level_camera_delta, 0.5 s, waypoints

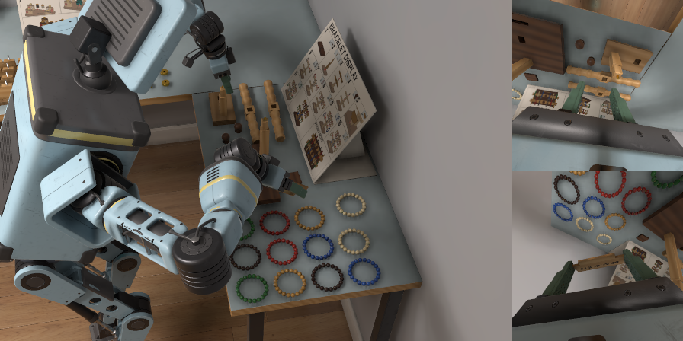R 88 1246 1082, 58 77 25, -72 34 60, 89. L -67 1309 1541, 25 97 4, -16 0 99, 46. Base. Camera 1481, 1 74 67, 100 -1 0

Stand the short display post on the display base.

R500500500500500500491 L483516533500501500500 B500500500
